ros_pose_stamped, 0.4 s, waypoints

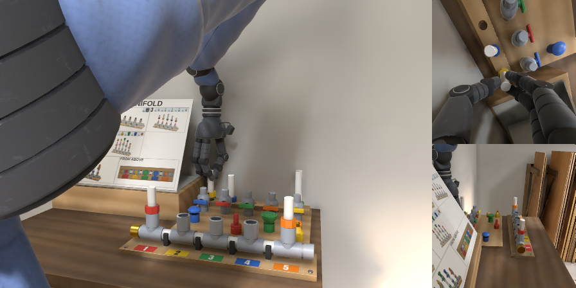R 846 75 932, -3 0 -100, -97 23 3, 7, tips 0 -17 176, 15 11 178, -15 13 178. Camera -35 -471 1168, 85 51 -14, 51 -86 -1
pose: {position: {x: 0.8456, y: 0.0751, z: 0.9324}, orientation: {x: 0.621, y: -0.784, z: -0.010, w: 0.011}}
gripper: {position: 0.0065}
thumb: {thumb_x: 0.0000, thumb_y: -0.0170, thumb_z: 0.1759}
index: {index_x: 0.0152, index_y: 0.0112, index_z: 0.1781}
middle: {middle_x: -0.0152, middle_y: 0.0129, middle_z: 0.1775}

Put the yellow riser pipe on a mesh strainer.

pose: {position: {x: 0.8284, y: 0.0649, z: 0.9924}, orientation: {x: 0.761, y: -0.649, z: -0.011, w: 0.013}}
gripper: {position: 0.0000}
thumb: {thumb_x: 0.0000, thumb_y: -0.0053, thumb_z: 0.1710}
index: {index_x: 0.0152, index_y: 0.0007, index_z: 0.1741}
middle: {middle_x: -0.0152, middle_y: 0.0045, middle_z: 0.1744}
